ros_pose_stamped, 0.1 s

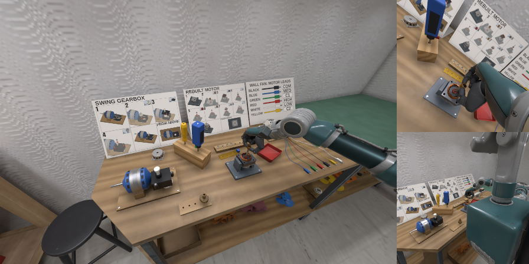R 518 -296 966, 1 10 -99, 96 26 4, 2, tips 18 34 106, 18 58 108, 6 44 67, -10 41 59, -22 41 54. Base. Head -9 36. Camera 139 -19 1363, 80 -12 -59, -16 -99 0
pose: {position: {x: 0.5176, y: -0.2962, z: 0.9659}, orientation: {x: -0.606, y: -0.794, z: -0.044, w: 0.028}}
gripper: {position: 0.0023}
thumb: {thumb_x: 0.0176, thumb_y: 0.0336, thumb_z: 0.1061}
index: {index_x: 0.0183, index_y: 0.0583, index_z: 0.1077}
middle: {middle_x: 0.0063, middle_y: 0.0435, middle_z: 0.0672}
ring: {ring_x: -0.0100, ring_y: 0.0408, ring_z: 0.0594}
little: {little_x: -0.0218, little_y: 0.0405, little_z: 0.0537}
base: {forward: 0.0000, left: 0.0000, turn_left: 0.000}
head: {pan: -0.157, tilt: 0.628}

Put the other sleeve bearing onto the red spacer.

pose: {position: {x: 0.5178, y: -0.2962, z: 0.9561}, orientation: {x: -0.606, y: -0.794, z: -0.044, w: 0.028}}
gripper: {position: 0.0004}
thumb: {thumb_x: 0.0175, thumb_y: 0.0350, thumb_z: 0.1054}
index: {index_x: 0.0191, index_y: 0.0552, index_z: 0.1060}
middle: {middle_x: 0.0063, middle_y: 0.0435, middle_z: 0.0671}
ring: {ring_x: -0.0101, ring_y: 0.0409, ring_z: 0.0600}
little: {little_x: -0.0215, little_y: 0.0405, little_z: 0.0537}
base: {forward: 0.0000, left: -0.0001, turn_left: 0.000}
